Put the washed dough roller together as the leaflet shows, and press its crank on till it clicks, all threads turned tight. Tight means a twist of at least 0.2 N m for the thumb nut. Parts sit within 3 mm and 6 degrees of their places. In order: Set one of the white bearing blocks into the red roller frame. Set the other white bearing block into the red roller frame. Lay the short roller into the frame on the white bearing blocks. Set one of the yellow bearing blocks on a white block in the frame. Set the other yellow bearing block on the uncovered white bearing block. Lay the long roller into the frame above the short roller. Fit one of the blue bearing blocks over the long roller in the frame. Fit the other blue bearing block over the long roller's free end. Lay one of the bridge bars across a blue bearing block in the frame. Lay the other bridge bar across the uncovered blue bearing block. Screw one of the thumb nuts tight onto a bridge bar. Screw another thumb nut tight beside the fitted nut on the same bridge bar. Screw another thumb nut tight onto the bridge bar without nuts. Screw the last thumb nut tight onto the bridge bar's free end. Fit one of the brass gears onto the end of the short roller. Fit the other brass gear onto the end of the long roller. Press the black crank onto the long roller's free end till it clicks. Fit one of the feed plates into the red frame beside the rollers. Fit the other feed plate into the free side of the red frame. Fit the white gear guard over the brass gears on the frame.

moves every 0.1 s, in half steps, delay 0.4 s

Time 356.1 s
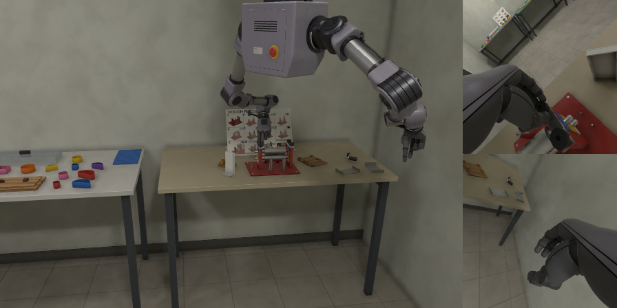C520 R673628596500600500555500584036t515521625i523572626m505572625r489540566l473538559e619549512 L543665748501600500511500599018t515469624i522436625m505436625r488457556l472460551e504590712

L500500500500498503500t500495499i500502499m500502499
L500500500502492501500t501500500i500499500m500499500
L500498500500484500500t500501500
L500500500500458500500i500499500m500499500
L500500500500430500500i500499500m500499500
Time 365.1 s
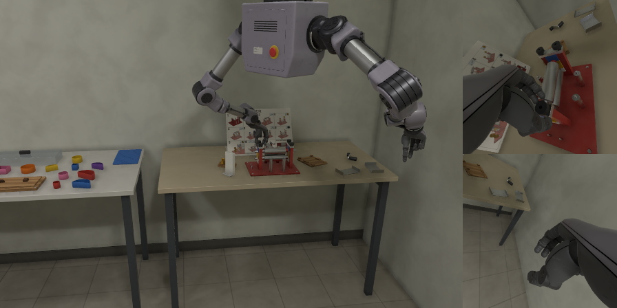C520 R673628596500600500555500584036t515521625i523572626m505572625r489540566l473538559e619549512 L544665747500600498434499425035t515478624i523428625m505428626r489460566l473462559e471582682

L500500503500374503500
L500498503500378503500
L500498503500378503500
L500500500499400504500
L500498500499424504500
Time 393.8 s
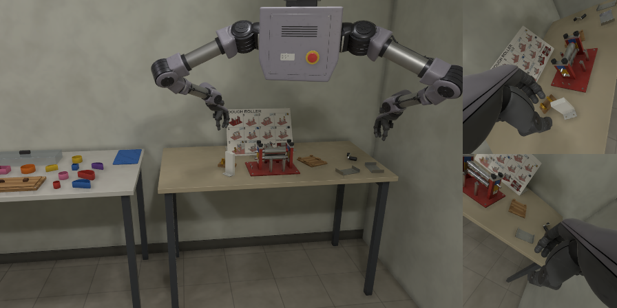C520 R679633677500600500488500599036t515521625i523572626m505572625r489540566l473538559e692553578 L491633719500600500446500416035t515479624i523428625m505428625r489460566l473463559e436553635

R500540500e504538501 L500540500e498538502
R500542500e500542500 L500542500e500542500
R500542500e502540500 L500540500e498540502
R500540500e504538501 L500540500e498538502
R500542500e500542500 L500542500e500544500
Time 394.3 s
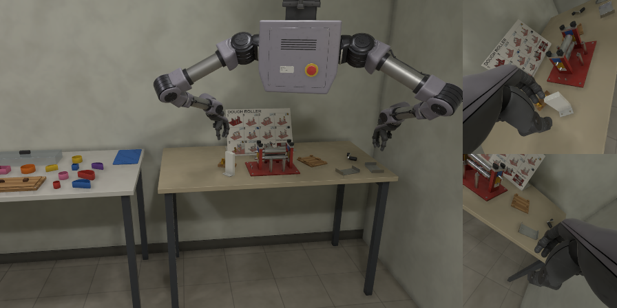C520 R679646677500600500488500599036t515521625i523572626m505572625r489540566l473538559e689568576 L491646719500600500446500416035t515479624i523428625m505428625r489460566l473463559e438568633

R498542500e500542500 L500542500e500544500
R498542500e500544500 L500542500e500544500
R500542500e500542500 L500542500e500544500
R500542500e502540502 L500542500e498540502
R500532500e520516508 L500532500e487518515
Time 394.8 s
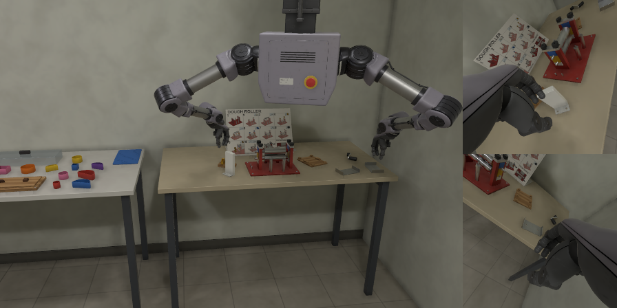C520 R679657677500600500488500599036t515521625i523572626m505572625r489540566l473538559e689579576 L491657719500600500446500416035t515479624i523428625m505428625r489460566l473463559e438579633

R500520500e523502509 L500520502e484504518
hold
hold
L500500498
hold
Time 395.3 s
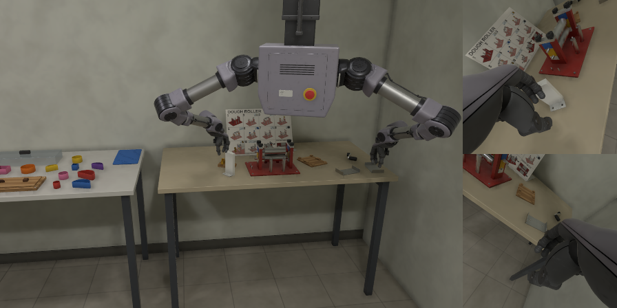C520 R679666677500600500488500599036t515521625i523572626m505572625r489540566l473538559e691588577 L491666719500600500446500416035t515479624i523428625m505428625r489460566l473463559e437588634

hold
Li500499501
Lt500507501i501491502m500509495
Lt500518502i502480502m500519481
Lt500528499i503474499m500526463
Lt500525497i502478497m500517458
Lt500516497m500506473
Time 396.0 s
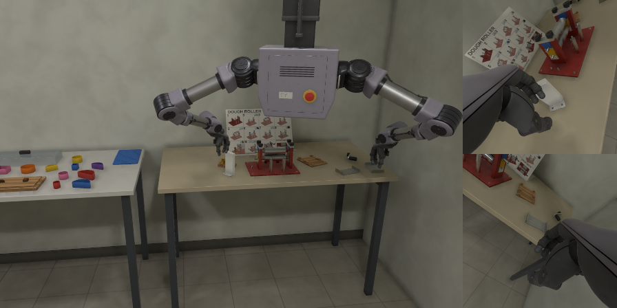C520 R679667677500600500488500599036t515521625i523572626m505572625r489540566l473538559e692587578 L491667719500600500446500416036t515479625i523427626m505429625r489460566l473463559e436588635

Lm500501489
Lm500500497
hold
L500494508500498498500t500497501i499506501m500500499
L500484527497496497500t500494501i499510501
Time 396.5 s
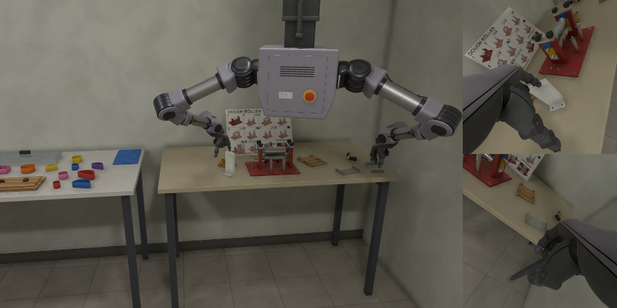C520 R679667677500600500488500599036t515521625i523572626m505572625r489540566l473538559e692587578 L491667719500600500446500416070t515511623i526396625m505456577r489460566l473463559e436588635

L494484555494490493500t500491501i499511500
L492498582492484490500t500490501i499510500
L495516597488478482500t500490500i499509500
L499528603486476476500t500489500i499510500
L496536608486474474500t500489500i500505500
L493544606488472474500t500496500i500505500
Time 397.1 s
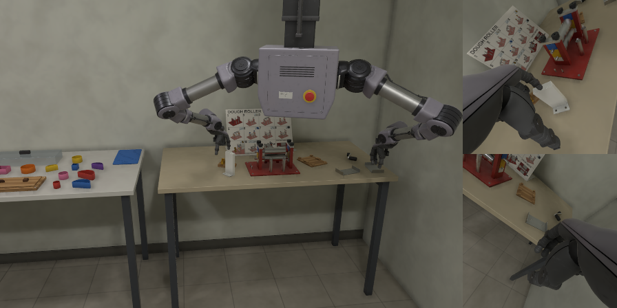C520 R678667677500600500488500599036t515521625i523572626m505572625r489540566l473538559e692587578 L490665724503600498449500414060t515506624i525406626m505456575r489460566l473463559e436589639

L494550602490472476500t500497500
L493556594491474479500t500497500
L493558579494478483500t500498500
L496556554498484490500t500501500i500501500
L494550530499490496500t500495499i499508499m500500498r500500499l500500499
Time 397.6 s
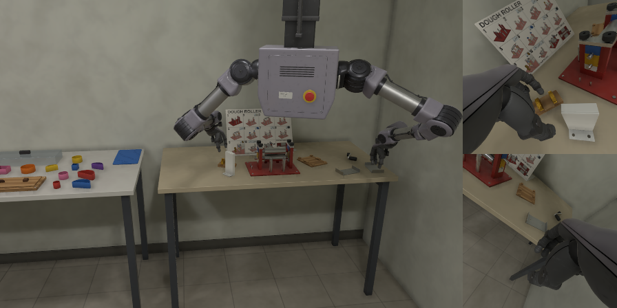C520 R679667677500600500488500599036t515521625i523572626m505572625r489540566l473538559e692588578 L490672750525596489468498405039t515491625i524418626m505456575r489460566l473463559e457617652

L496536509t500499500i500499500m500500499r500500499l500500501
L496520501t500499500i500498500r500500501l500500501
L498510498m500500501r500500501
Li500499500
hold
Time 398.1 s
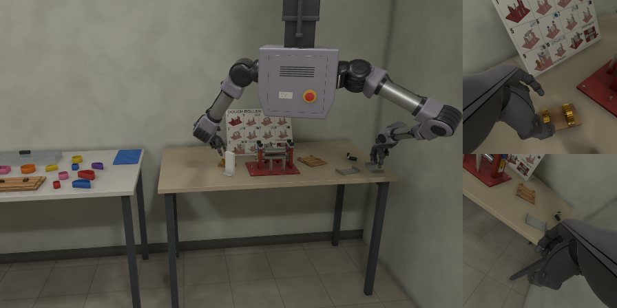C520 R679667677500600500488500599036t515521625i523572626m505572625r489540566l473538559e692587578 L490685768540591489483496402034t515488624i523422625m505456574r489460566l473463559e473624670

hold
L498518498500498500500
L497534497
L499542496
L502538498
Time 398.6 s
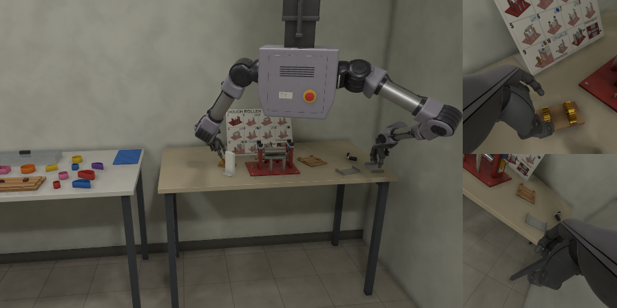C520 R679667677500600500488500599036t515521625i523572626m505572625r489540566l473538559e692587578 L490688768539591490484496401034t515487624i523420625m505456574r489460566l473463560e474624670

L502532500
L500524502
L498512500
hold
hold
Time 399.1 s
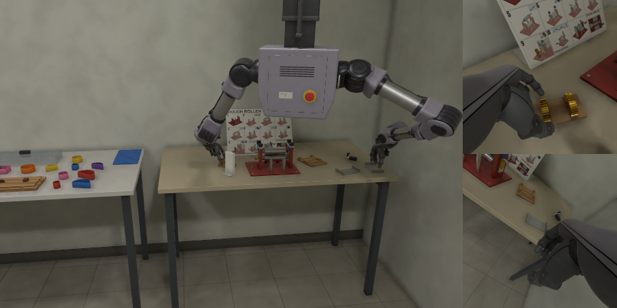C520 R679667677500600500488500599036t515521625i523572626m505572625r489540566l473538559e692587578 L490696767540591490484496401034t515487624i523420625m505456574r489460566l473463560e477625672

hold
hold
hold
L502502502
hold
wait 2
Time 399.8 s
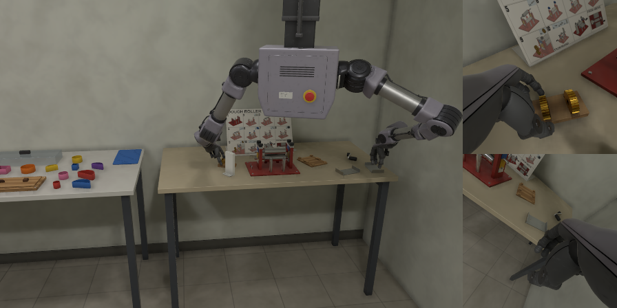C520 R679667677500600500488500599036t515521625i523572626m505572625r489540566l473538559e692587578 L489698767539591490484496401034t515487624i523420625m505456574r489460566l473463560e479626673

Lt500498500i500502500
Lt500495500i500505500
Lt500492500i499508500
Lt500490500i499510500
Lt500497500i500503500r500500499l500500499
Lt500493498i499507498m500500498r500500498l500500498
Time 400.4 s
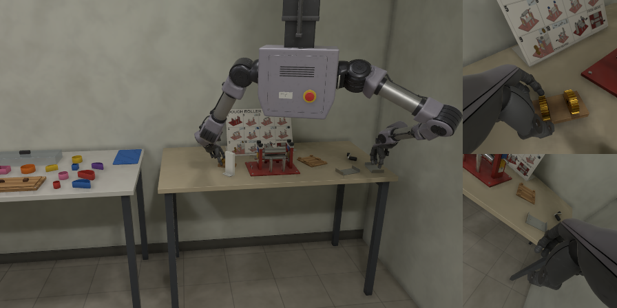C520 R679667677500600500488500599036t515521625i523572626m505572625r489540566l473538559e692587578 L490698767539591490484496401032t515486624i523421625m505456574r489460566l473463560e479626674

Lt501486497i499513496m500500497r500500497l500500497
Lt502484496i499515496m500500497r500500497
L500498500t502483496i499516496m500500497r500500497l500500497
L500494500m500500497r500500497
L500490500t503484497m500500497r500500497l500500498
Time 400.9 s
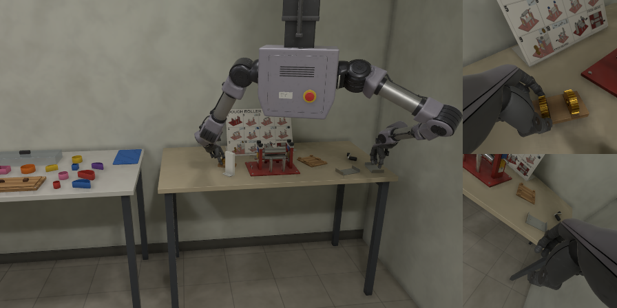C520 R679667677500600500488500599036t515521625i523572626m505572625r489540566l473538559e692587578 L490698767539591490484496401022t515479624i523429625m505456573r489460565l473463558e479626674

L498478500m500500497r500500497l500500498
L498468500
L498456500m500500497r500499497l500499498
L500450500
L500466500498500498500m500500497l500499498
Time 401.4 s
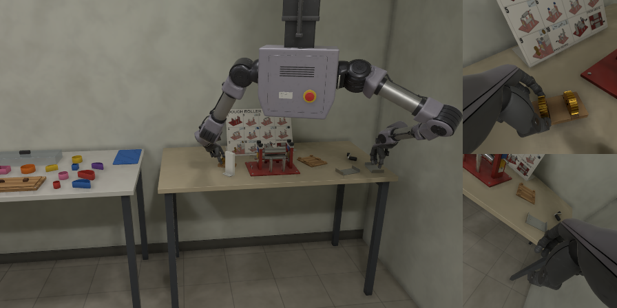C520 R679667677500600500488500599036t515521625i523572626m505572625r489540566l473538559e692587578 L490697767539591490484496401020t514478624i523430625m505456568r489460560l473463555e479626673

L500488500m500499498r500499499l500499499
hold
hold
L513480495500496500500t504483497r500499500l500499499
L530462489500490500500
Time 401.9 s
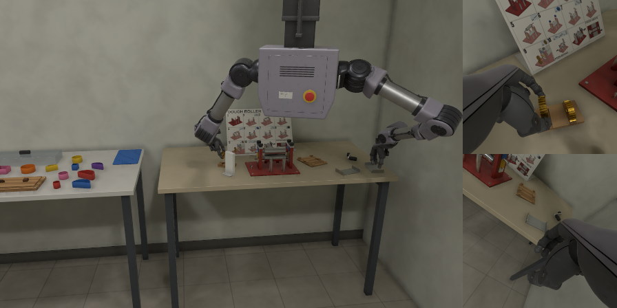C520 R679667677500600500488500599036t515521625i523572626m505572625r489540566l473538559e692587578 L490688767539591490485495401020t514478624i523430625m505456564r488459557l473461552e474625670

L564462475500482500500
L594474462500472498500
L615486456499464496500
L617494455501460496500
L612506458502462498500
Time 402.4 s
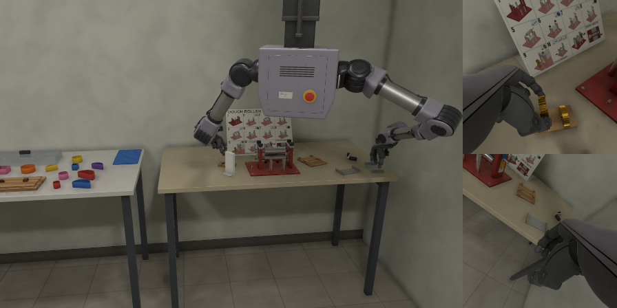C520 R679667677500600500488500599036t515521625i523572626m505572625r489540566l473538559e692587578 L494683766540591491489495401021t514478624i523430625m505455563r488457556l472460551e474625667

L604516462500466498500
L582530473500478500500
L555538488500488500500
L526532498
L513520501
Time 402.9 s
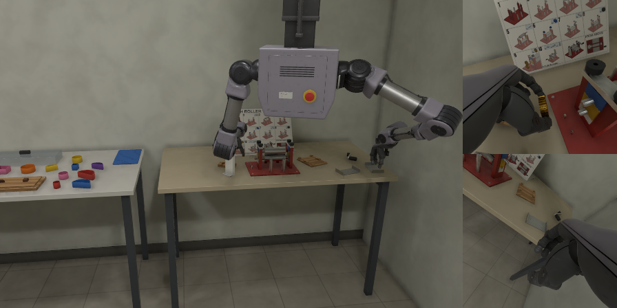C520 R679667676500600500488500599036t515521625i523572626m505572625r489540566l473538559e692587578 L521681756543590505520496402021t515478624i523430625m505455563r488457556l472460551e495637649

hold
L502504500
hold
hold
L502498502499500506500
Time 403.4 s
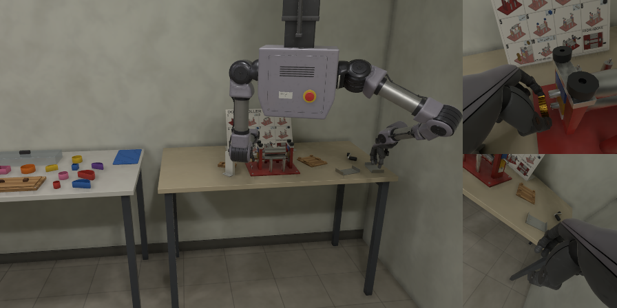C520 R679667677500600500488500599036t515521625i523572626m505572625r489540566l473538559e692587578 L532688753542590508528495404021t515478624i523430625m505455563r488457556l472460551e513640644

L504496501498500511500
L507496503498500509500
L506500501
L506500501
L508500500
L509498502
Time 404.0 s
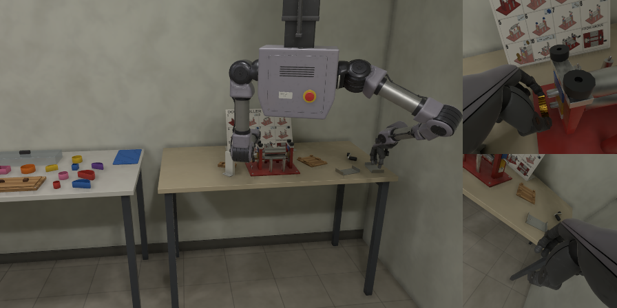C520 R679667677500600500488500599036t515521625i523572626m505572625r489540566l473538559e692587578 L532688753539592507528496404021t515478624i523430625m505455563r488457556l472460551e516640645

L507500503
hold
hold
L500498500
hold
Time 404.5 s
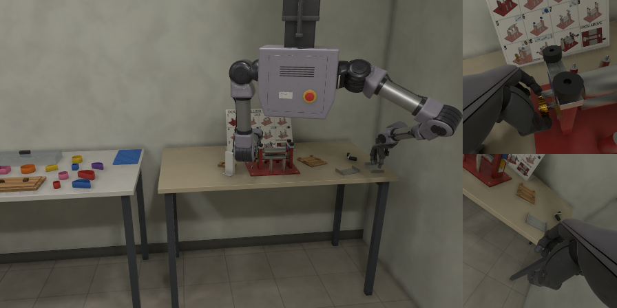C520 R679667677500600500488500599036t515521625i523572626m505572625r489540566l473538559e692587578 L534688754537593507528496404021t515478624i523430625m505455563r488457556l472460551e518640645

hold
L504500501
L508500500
L513500501
L511500502
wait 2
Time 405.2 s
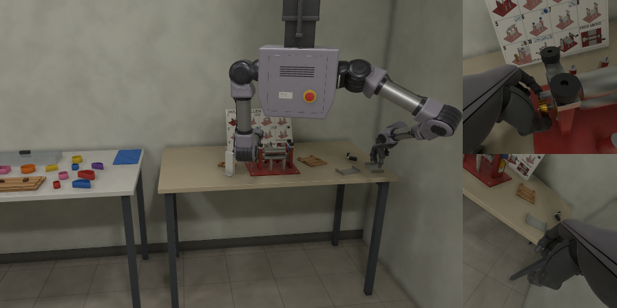C520 R679667677500600500488500599036t515521625i523572626m505572625r489540566l473538559e692587578 L535688754537593507528496404021t515478624i523430625m505455563r488457556l472460551e519640645

hold
Lt502491498i499508498
Lt501500500i500501500
Lt500501500i500499500
hold
Lt500501500i500499500
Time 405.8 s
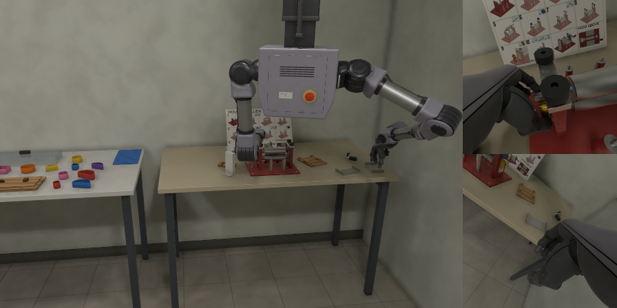C520 R679667677500600500488500599036t515521625i523572626m505572625r489540566l473538559e692587578 L537688754537593507528496404021t515478624i523430625m505455563r488457556l472460551e521640646

Li500499500
Lt500505500i500495500m500500501
L500498500t500507500i501493500m500501505r500502504l500501504
L494482499m500500506r500501505l500501505
L484466500t500503500m500500506r500501505l500501505
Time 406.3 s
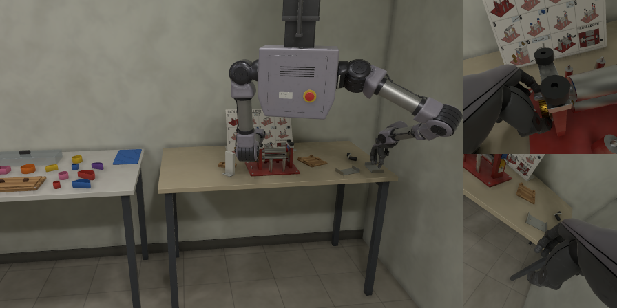C520 R679667677500600500488500599036t515521625i523572626m505572625r489540566l473538559e692587578 L537688754537593507528496404024t515481625i523427625m505455563r488457556l472460551e521640646

L458454505500508500500m500500505r500501505l500501504
L436456515500518498500m500501504r500501505l500501504
L410472527500532498500m500501503
L397494534500542498500
L389512537499546496500
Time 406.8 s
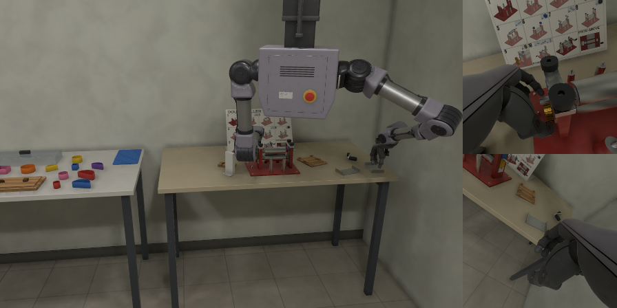C520 R679667677500600500488500599036t515521625i523572626m505572625r489540566l473538559e692587578 L535684754537592507528496404034t515488625i523420625m505456570r489459562l473461556e519640645

L395522534499544496500
L420528526501530496500
L446534516502518498500
L475532508500508498500
L492522502500504500500
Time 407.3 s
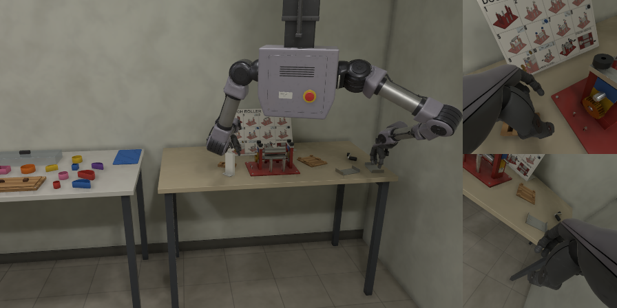C520 R678667677500600500488500599036t515521625i523572626m505572625r489540566l473538559e693587578 L511681761539592494496495400034t515488625i523420625m505457574r489460566l473462559e488635656

L498512500
hold
hold
hold
L502516500500498500500
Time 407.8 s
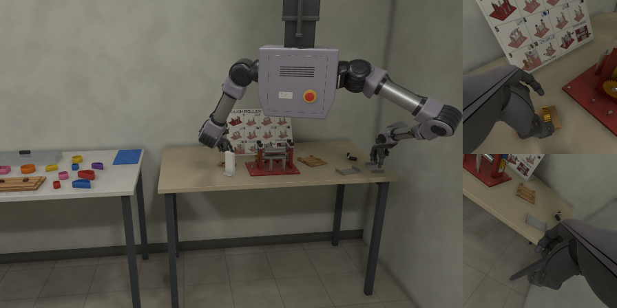C520 R679667677500600500488500599036t515521625i523572626m505572625r489540566l473538559e692587578 L501687764540591489483496401034t515488625i523420625m505457574r489460566l473462559e479629665

L502534498
L502542498
L500538500
L500530500
L502522500
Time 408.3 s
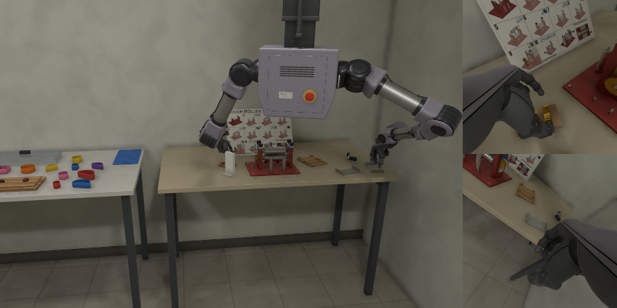C520 R679667677500600500488500599036t515521625i523572626m505572625r489540566l473538559e692587578 L501690764540591490484496401034t515488625i523420625m505457574r489460566l473462559e480629665

L500514500
hold
hold
hold
Lt501498500i500502500
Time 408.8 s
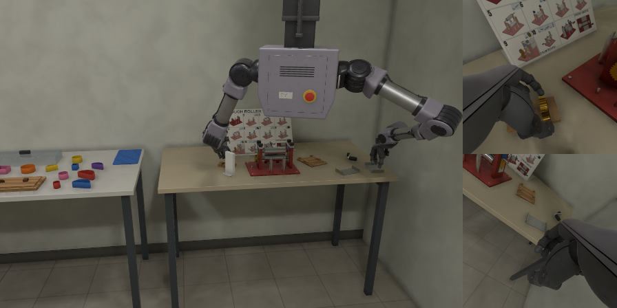C520 R679667677500600500488500599036t515521625i523572626m505572625r489540566l473538559e692587578 L502698763540591490484496401034t515488625i523420625m505457574r489460566l473462559e483630667

Lt500495500i499505500
Lt500492500i499508500
Lt500490500i499510500
Lt500498500i500502500
Lt501495499i500505499m500500499r500500499l500500499
Lt501488497i499511497m500500497r500500497l500500497
Lt501485496i499515496
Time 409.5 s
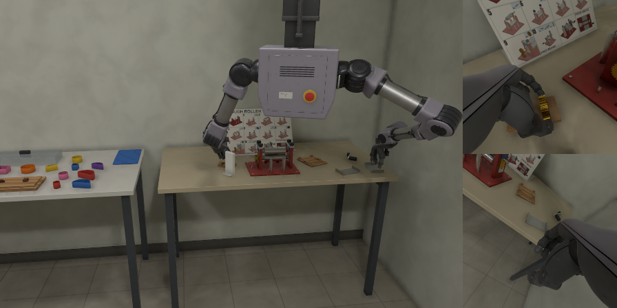C520 R679667677500600500488500599036t515521625i523572626m505572625r489540566l473538559e692587578 L501698763540591490484496401027t515483625i523425625m505457574r489460566l473462559e484630667

Lm500500497r500500497l500500498
L500496500t502484497i498517496m500500497r500500497l500500498
L500490500m500500497l500500498
L500478500m500500497r500500497l500500498
L500466502
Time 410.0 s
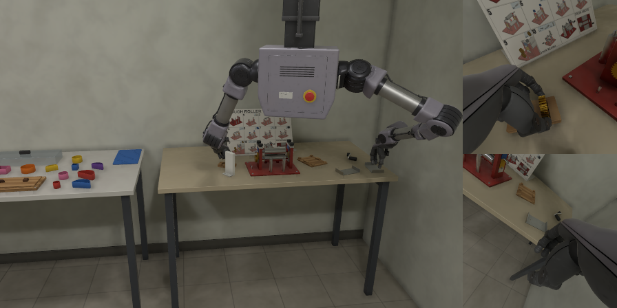C520 R679667677500600500488500599036t515521625i523572626m505572625r489540566l473538559e692587578 L501698763540591490484496401020t514478624i523429625m505457571r489460563l473462557e484630667

L500454502t504483497m500500497r500499497l500499498
L500450500
L500466500
Lt504483496m500499498r500499499l500499498
hold
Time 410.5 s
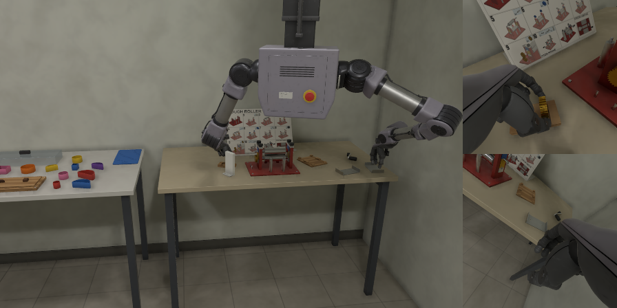C520 R679667677500600500488500599036t515521625i523572626m505572625r489540566l473538559e692587578 L502693763540591490484496401020t513479624i523430625m505457567r488459559l473462554e482630666

L500500500
L500496500
L505482497500496500500
L517466494500490500500
L541456482500480500500
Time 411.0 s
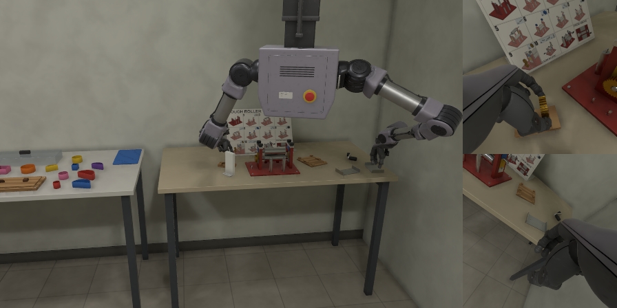C520 R679667677500600500488500599036t515521625i523572626m505572625r489540566l473538559e692587578 L502688763540591490484496401021t514478624i523430625m505456563r488458556l472460551e479629664

L568452472500468500500
L584456465500458500500
L589462466500454500500
L587474468500458500500
L582488471500466500500
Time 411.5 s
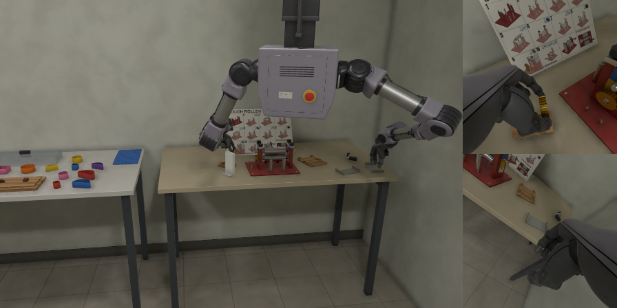C520 R678667677500600500488500599036t515521625i523572626m505572625r489540566l473538559e692587578 L507681761540591494494496400021t514478624i523430625m505456563r488458556l472460551e480631660

L559508480498480500500
L535522492
L517520502
L511514502500500500500
L506508501
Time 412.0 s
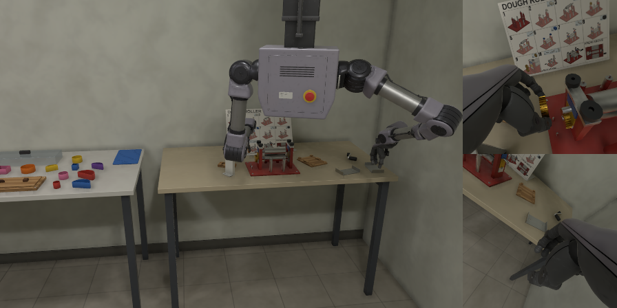C520 R679667676500600500488500599036t515521625i523572626m505572625r489540566l473538559e692587578 L528674753540591508529496404021t514478624i523430625m505456563r488458556l472460551e507640646

hold
hold
hold
L502498502
L502498502500502500500
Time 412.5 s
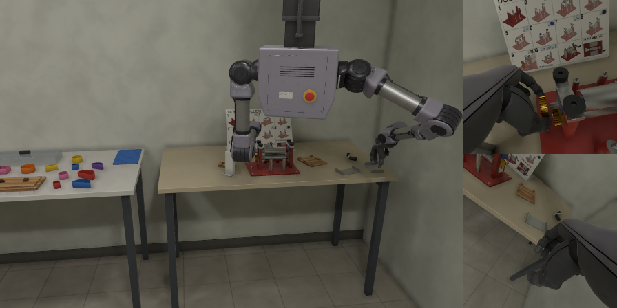C520 R679667677500600500488500599036t515521625i523572626m505572625r489540566l473538559e692587578 L532678753540591508530495405021t514478624i523430625m505456563r488458556l472460551e515640645

L504498501
L506500501
L508500500
L509500502
L507498503
L506498501
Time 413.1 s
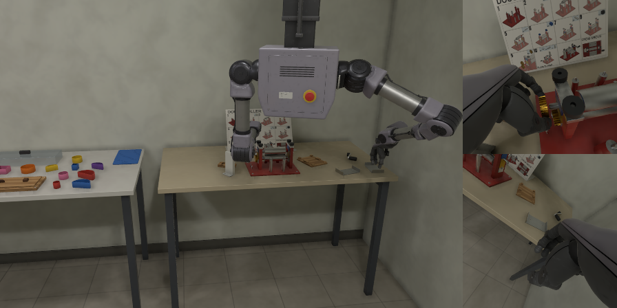C520 R679667677500600500488500599036t515521625i523572626m505572625r489540566l473538559e692587578 L532678754540591508529495405021t514478624i523430625m505456563r488458556l472460551e516640645

hold
hold
hold
L504500501
L509500502
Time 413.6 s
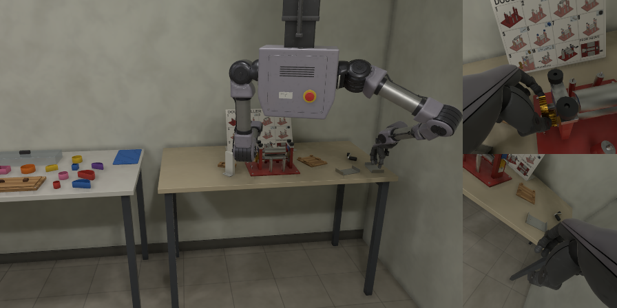C520 R679667677500600500488500599036t515521625i523572626m505572625r489540566l473538559e692587578 L534678754540591508529495405021t514478624i523430625m505456563r488458556l472460551e518640645

L511500504
L511498502
hold
hold
hold
